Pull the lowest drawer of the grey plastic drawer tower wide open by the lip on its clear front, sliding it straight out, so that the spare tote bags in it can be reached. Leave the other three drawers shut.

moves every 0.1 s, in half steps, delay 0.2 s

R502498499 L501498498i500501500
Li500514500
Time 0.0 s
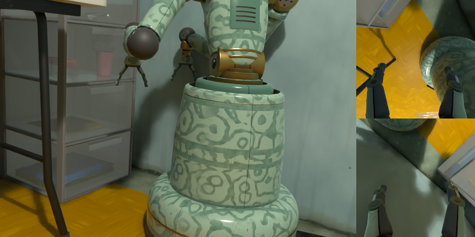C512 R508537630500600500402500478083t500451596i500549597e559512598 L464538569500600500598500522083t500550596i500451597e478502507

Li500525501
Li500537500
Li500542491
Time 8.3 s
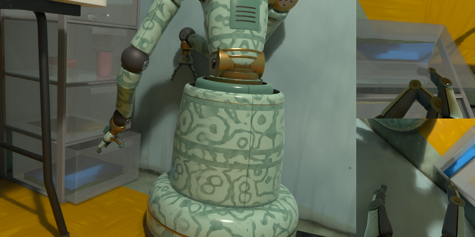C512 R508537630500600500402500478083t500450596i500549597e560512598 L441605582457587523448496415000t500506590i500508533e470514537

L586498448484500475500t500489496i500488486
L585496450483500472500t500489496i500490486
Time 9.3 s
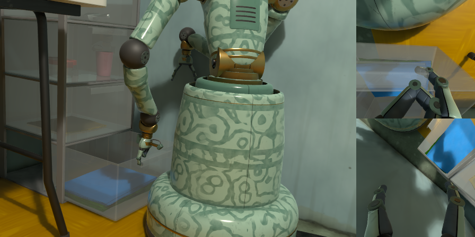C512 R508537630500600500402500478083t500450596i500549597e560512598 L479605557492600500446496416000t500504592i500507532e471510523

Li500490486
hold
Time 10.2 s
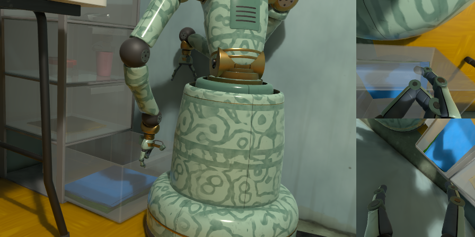C512 R508537630500600500402500478083t500450596i500549597e560512598 L479605552493600499446496416000t500503592i500506532e470508521

L490448485t500501496
L493440490t500501497i500490485
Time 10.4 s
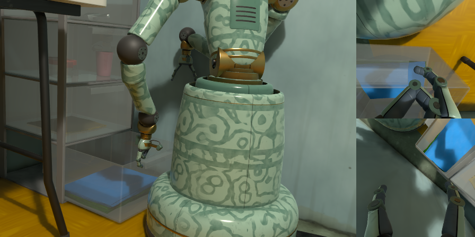C512 R508537630500600500402500478083t500451596i500549597e560512598 L477602549493600499446495416000t500503592i500507532e467505518

L496450493t500499497i500488486
L498466493t500497497
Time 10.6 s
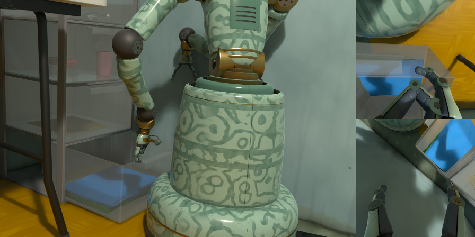C512 R508537630500600500402500478083t500451596i500549597e560512598 L476596548493600499446495416000t500506590i500507532e463500515

L499482496t500497498i500489485
Lt500498499i500488486
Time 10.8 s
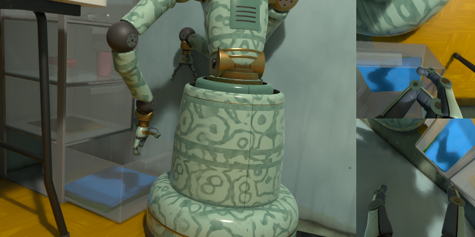C512 R508537630500600500402500478083t500451596i500549597e560512598 L476591547493600499446495416000t500507589i500507532e461497514

Li500490485
Lt500498500i500489485
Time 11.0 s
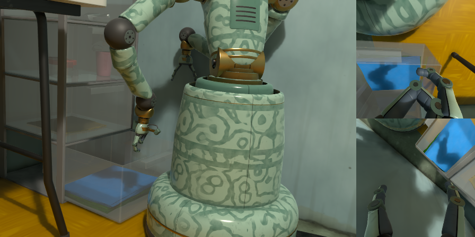C512 R508537630500600500402500478083t500451596i500549597e560512598 L475590547493600499446495416000t500506588i500507532e461497514

Lt500499499i500490488
Lt500504503i500498495
Lt500518509i500512519
Lt500535509i500500552
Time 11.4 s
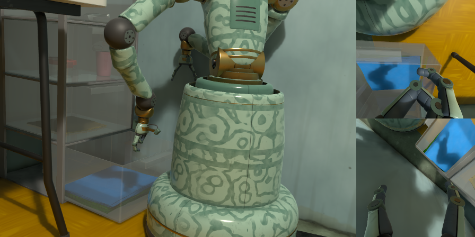C512 R508537630500600500402500478083t500450596i500549597e560512598 L475590547493600499446495416000t500507588i500507532e461497514

Lt500542503i500462569
Lt500531497i500434556
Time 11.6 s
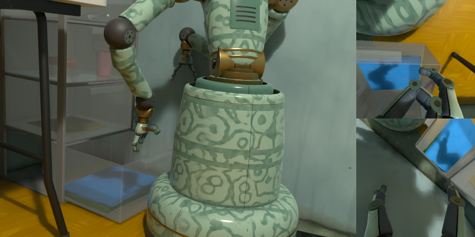C512 R508537630500600500402500478083t500451596i500549597e560512598 L475590547493600499446495416000t500517594i500512536e461497514

Li500433528
Lt500504498i500456496
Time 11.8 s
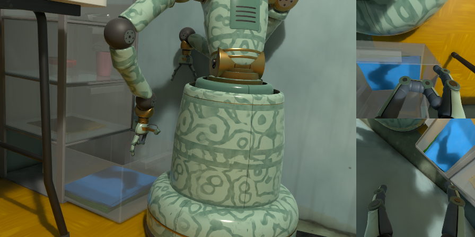C512 R508537630500600500402500478083t500451596i500549597e560512598 L475590547493600499446495416027t500546598i500508589e461497514

hold
Lt500498501i500493497
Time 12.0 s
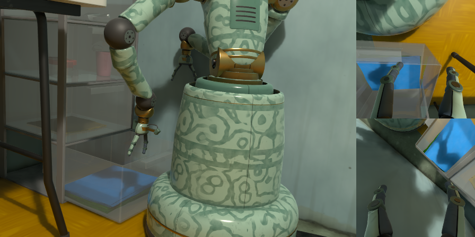C512 R508537630500600500402500478083t500450596i500549597e560512598 L475590547493600499446495416083t500554594i500459600e461497514

Lt500498501i500498499
Lt500498501
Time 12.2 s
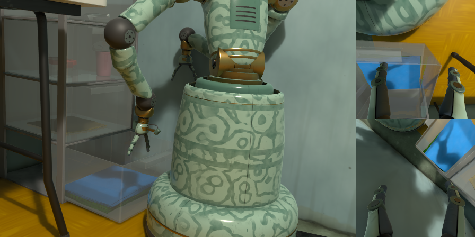C512 R508537630500600500402500478083t500450596i500549597e560512598 L475590547493600499446495416083t500554594i500450597e461497514

Lt500498501i500501501
hold
hold
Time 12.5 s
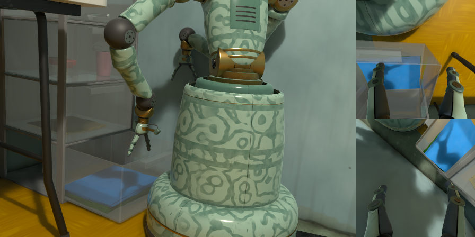C512 R508537630500600500402500478083t500450596i500549597e560512598 L475590547493600499446495416083t500552596i500449596e461497514

Lt500499500i500502500
hold
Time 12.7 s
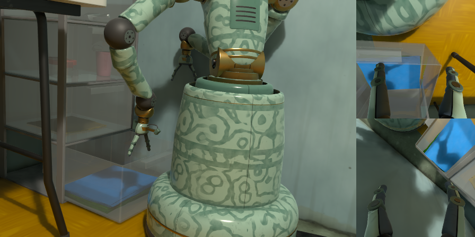C512 R508537630500600500402500478083t500450596i500549597e560512598 L475590547493600499446495416083t500551596i500449597e461497514

Lt500499500
hold
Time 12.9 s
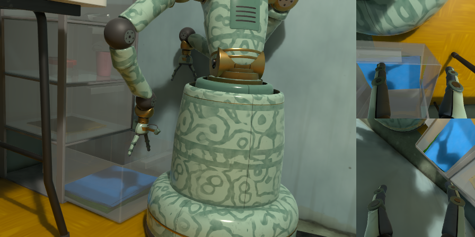C512 R508537630500600500402500478083t500451596i500549597e560512598 L475590547493600499446495416083t500551596i500451597e461497514

hold
hold
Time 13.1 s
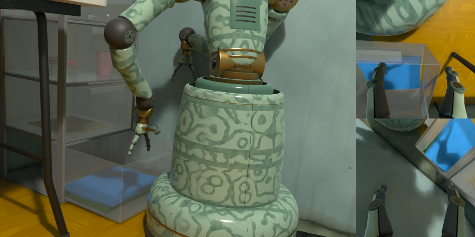C512 R508537630500600500402500478083t500450596i500549597e560512598 L475590547493600499446495416083t500550596i500451597e461497514

hold
hold
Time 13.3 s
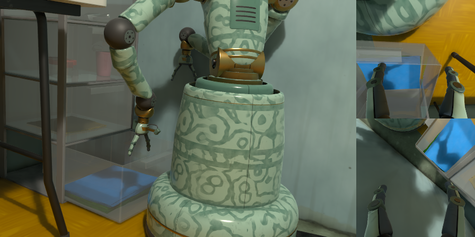C512 R508537630500600500402500478083t500451596i500549597e560512598 L475590547493600499446495416083t500550596i500450597e461497514

done
